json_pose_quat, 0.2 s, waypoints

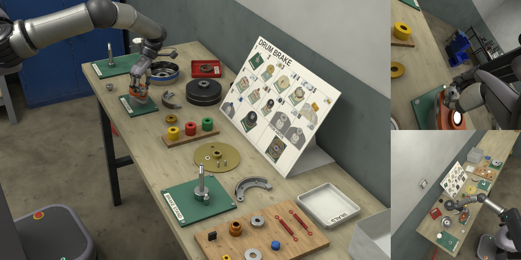R 473 -192 94, 0 0 -100, -97 -23 0, 25, tips 13 20 104, 20 57 106, 4 57 106, -8 36 47. Base. Camera -152 -1407 898, 47 66 -59, 82 -58 0
{"arm": {"position": [0.473, -0.192, 0.094], "rotation": [0.001, -0.783, 0.622, -0.001], "gripper": 0.025, "thumb": [0.013, 0.020, 0.104], "index": [0.020, 0.057, 0.106], "middle": [0.004, 0.057, 0.106], "ring": [-0.008, 0.036, 0.047]}, "base": [0.000, 0.000, 0.000]}

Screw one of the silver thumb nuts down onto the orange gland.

{"arm": {"rotation": [0.000, -0.935, 0.354, 0.000], "gripper": 0.033, "thumb": [0.013, 0.015, 0.104], "index": [0.020, 0.062, 0.106], "middle": [0.004, 0.062, 0.106], "ring": [-0.008, 0.035, 0.049]}}
